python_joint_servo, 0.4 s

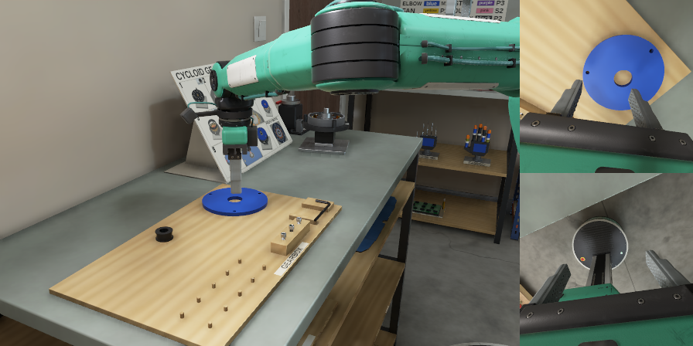R joints 142 42 -100 125 -44 89 -100, 346 -137 378, 0 1 -100, 0 -100 -1, 110. L joints 103 67 -114 97 -86 77 -111, 569 461 71, 0 -1 -100, 65 -76 0, 68. Torso joints 619. Base. Camera -23 1126 403, 59 -74 -33, -78 -62 0
right.servo_j([2.482, 0.731, -1.745, 2.186, -0.767, 1.558, -1.749])
right.gripper.move(0.110)
left.servo_j([1.800, 1.177, -1.993, 1.688, -1.501, 1.351, -1.945])
left.gripper.move(0.068)
torso.move(0.619)
base.move(0.000, 0.000, 0.000)

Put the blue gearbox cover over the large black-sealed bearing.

left.servo_j([1.763, 1.191, -2.001, 1.669, -1.519, 1.314, -1.972])
